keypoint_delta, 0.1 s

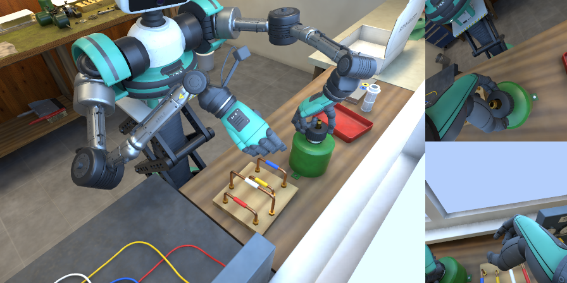R 119 440 452, 62 75 23, 36 -1 -93, 16, tips 15 25 124, 16 70 125, 6 43 75, -10 41 66, -21 39 59. L 265 542 595, 23 97 -12, 85 -26 -46, 57, tips 15 -10 125, 23 -82 126, 6 -81 126, -10 -40 66, -21 -39 60. Base. Camera 1544, -4 69 72, 100 6 0

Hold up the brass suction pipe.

R500500500t500500500i500500500m500500500r500500500l500500500 L500500500484505509515495492t502466493i499515498m500513496r500500497l501500497 B500500500
